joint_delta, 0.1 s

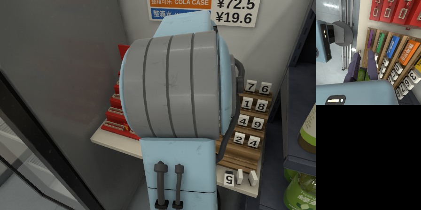R joints -29 22 -16 95 -1 81 49, 509 189 256, -10 23 -97, 92 39 0, 20. Torso joints 521. Base. Camera 77 21 678, 63 36 -69, 41 -91 -11

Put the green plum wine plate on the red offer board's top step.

R522545480514609416579500
